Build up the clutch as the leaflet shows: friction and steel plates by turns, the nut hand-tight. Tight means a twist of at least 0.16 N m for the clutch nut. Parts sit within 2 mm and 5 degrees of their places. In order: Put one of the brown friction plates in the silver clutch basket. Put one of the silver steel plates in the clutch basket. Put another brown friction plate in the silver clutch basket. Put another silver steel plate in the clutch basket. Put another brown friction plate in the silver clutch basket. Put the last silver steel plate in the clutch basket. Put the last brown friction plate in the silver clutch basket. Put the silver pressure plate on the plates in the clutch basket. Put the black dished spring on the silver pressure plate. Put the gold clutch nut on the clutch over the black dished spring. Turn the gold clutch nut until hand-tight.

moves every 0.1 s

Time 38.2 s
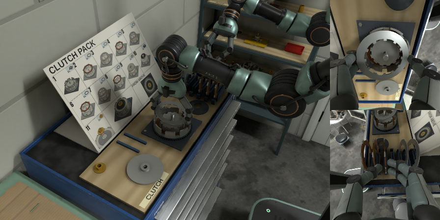C542 R548656495464571439414500551011t500485645i512513646m488514647e641629499 L508669432502600501585499448095t500560645i512448646m488448647e578620397

R500501497 L502500499499499500500t500497500i500502500
R498503494 L502501499
R496507491 L503502499498499500500
R495509489 L502501498
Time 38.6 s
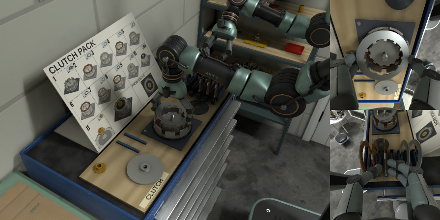C542 R547659493464571439414500551011t500485645i512513646m488514647e640630497 L508670432502600499586498449095t500560645i512448646m488448647e579620397

R495508490 L502500498t500497501m500501500
R497506493501500500500t500504500i500497501m500495500 Lt500498500i500502500m500501500
Rt500505500i500496501 Lt500499500i500501500m500501500
Rt500505500i500496500m500494500 L501499500t500501500i500499500m500499500
